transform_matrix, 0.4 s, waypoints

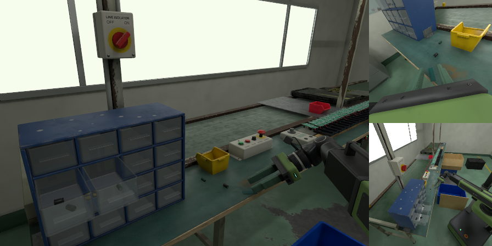R 280 -625 34, 82 11 -56, 13 -99 0, 42. Camera 401 89 493, 16 -93 -33, -99 -17 0
matrix: 0.555 0.130 0.822 0.280 0.072 -0.991 0.109 -0.625 0.829 -0.001 -0.559 0.034; gripper: 0.042

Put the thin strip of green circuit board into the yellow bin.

matrix: 0.594 0.127 0.794 0.291 0.075 -0.992 0.103 -0.622 0.801 -0.002 -0.599 0.024; gripper: 0.036
